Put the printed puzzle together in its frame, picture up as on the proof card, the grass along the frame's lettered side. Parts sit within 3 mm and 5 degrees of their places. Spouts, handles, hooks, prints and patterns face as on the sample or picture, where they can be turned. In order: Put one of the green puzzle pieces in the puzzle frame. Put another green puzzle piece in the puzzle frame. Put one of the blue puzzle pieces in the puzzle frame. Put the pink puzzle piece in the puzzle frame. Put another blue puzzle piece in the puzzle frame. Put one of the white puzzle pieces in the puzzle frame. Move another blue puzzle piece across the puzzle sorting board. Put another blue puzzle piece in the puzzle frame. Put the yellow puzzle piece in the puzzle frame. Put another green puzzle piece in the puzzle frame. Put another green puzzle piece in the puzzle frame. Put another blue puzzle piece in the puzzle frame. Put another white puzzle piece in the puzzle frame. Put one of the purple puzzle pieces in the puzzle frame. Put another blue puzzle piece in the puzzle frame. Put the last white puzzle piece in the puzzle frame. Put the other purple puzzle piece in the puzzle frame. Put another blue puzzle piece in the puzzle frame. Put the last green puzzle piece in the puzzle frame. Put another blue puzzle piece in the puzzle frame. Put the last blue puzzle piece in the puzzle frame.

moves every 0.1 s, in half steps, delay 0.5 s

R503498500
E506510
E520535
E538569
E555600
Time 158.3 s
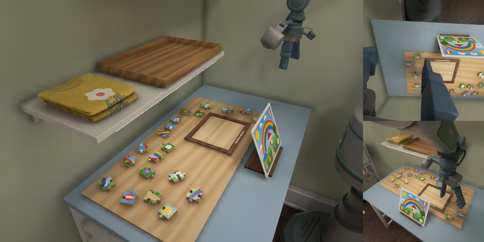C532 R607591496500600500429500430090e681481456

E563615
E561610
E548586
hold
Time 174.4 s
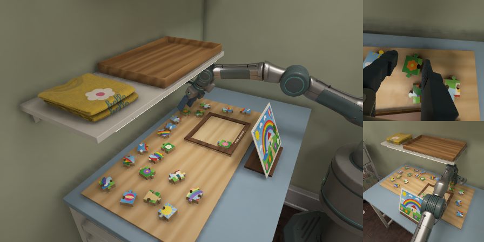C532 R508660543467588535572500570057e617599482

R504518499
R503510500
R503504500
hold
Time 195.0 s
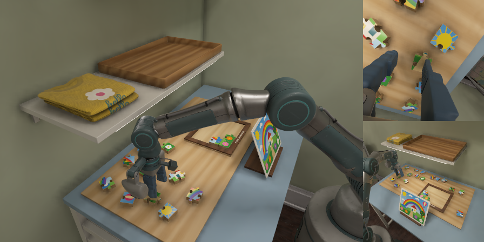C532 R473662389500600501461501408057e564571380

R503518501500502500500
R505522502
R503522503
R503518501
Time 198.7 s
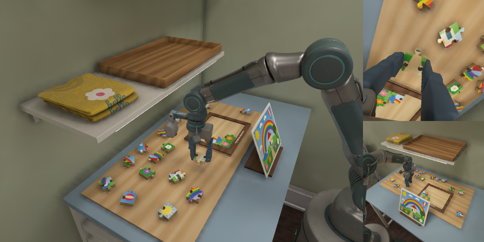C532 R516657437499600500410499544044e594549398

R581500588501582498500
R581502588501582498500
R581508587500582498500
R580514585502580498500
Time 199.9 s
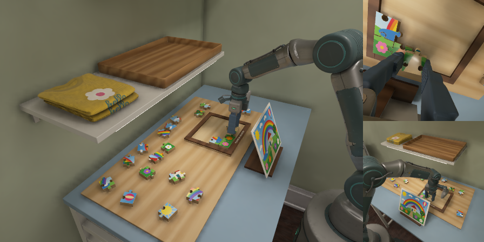C532 R563660487500600500550500586044e610550418

R496506498
R496508498
hold
hold
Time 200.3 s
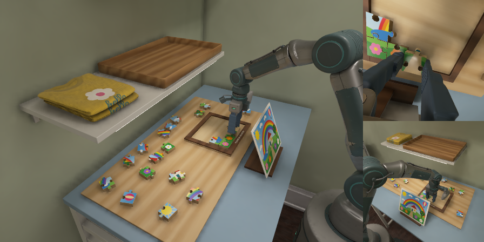C532 R563660487500600500551500586044e610550418

hold
hold
hold
R498498497
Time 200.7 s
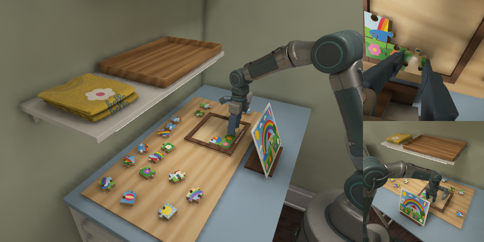C532 R562661487500600500551500586044e609550418

hold
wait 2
R502500499498500501500
R502502499
R502504499
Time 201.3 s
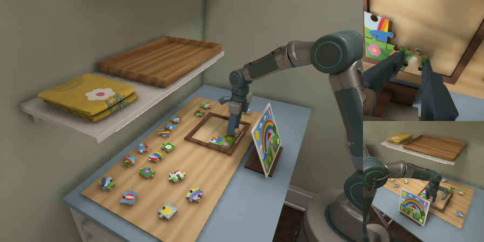C532 R562661486500600500551500586044e609550418

R502502496
R503502498
R503500501
R498498501
R497498499
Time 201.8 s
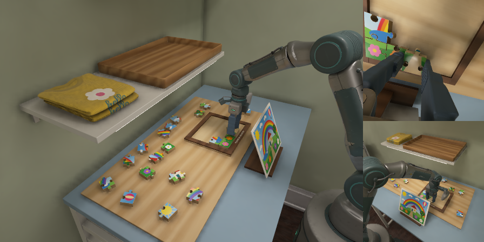C532 R562662487500600499551501586044e609551419

R499502498
R501508497
R502506496500502500500
hold
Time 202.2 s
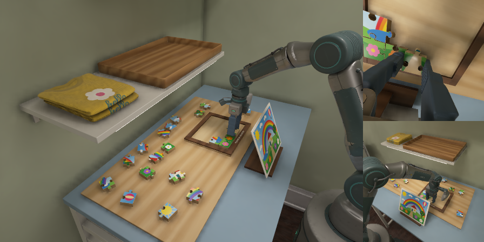C532 R562663487500600499551501586044e609551419

hold
hold
R499498498500500500513
hold
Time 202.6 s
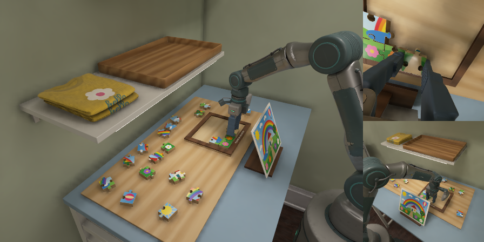C532 R562664487500600499551501586044e609551420

hold
hold
R502494499
R502484499
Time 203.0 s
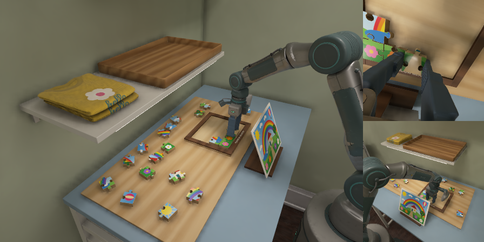C532 R562664487500600499551501586045e609551420

R500474500500496500500
R482468506504480502500
R462466515508458507500
R438470524515436508500
R423474528521420509500
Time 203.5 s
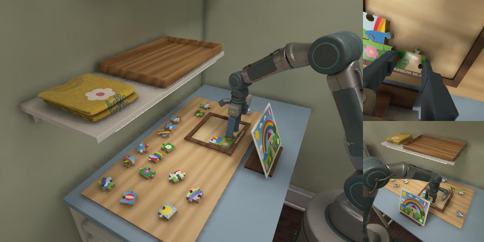C532 R562664487500600499551501586057e609551419

R413480532526414505500
R413484532529412505500
R414490531530414504500
R415494531533414501500
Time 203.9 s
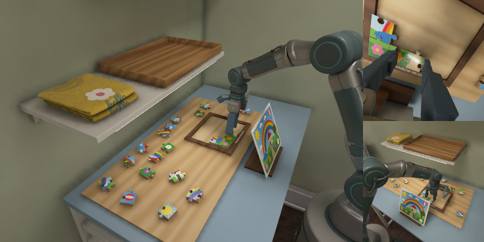C532 R557657489497600503533498594057e608551418

R414496533536414497500
R415498531538416495500
R415502531539418491500
R415504531539418486500
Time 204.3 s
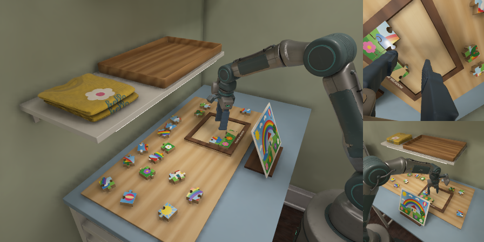C532 R539654496488598516473481594057e602553418

R416508532538420482500
R415510531539422479500
R418512531537422476500
R418512530534424473500
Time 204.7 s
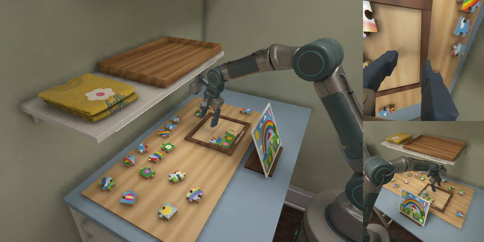C532 R521654503477593530424464555057e595558420

R424516529530428470500
R431518524524434470500
R454516515513454477500
R477510508503476486500
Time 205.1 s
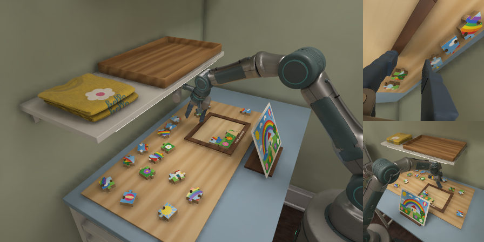C532 R503656510470587539405470494057e586567424

R494502501500490493500
hold
hold
hold
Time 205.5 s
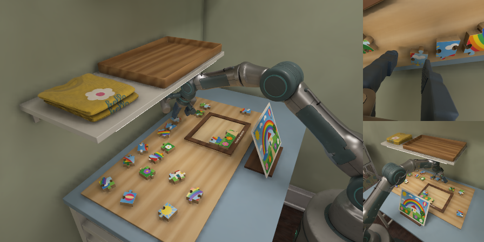C532 R487661516470587540418498443057e576581429

hold
hold
R503496500
hold
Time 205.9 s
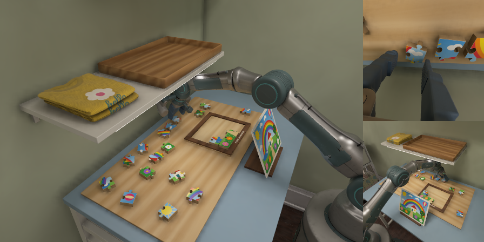C532 R486661516471588538420500439057e575583430

hold
R503498500
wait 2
R502502497
R502506497
R503516500
R503522500
R503520500
R501510498
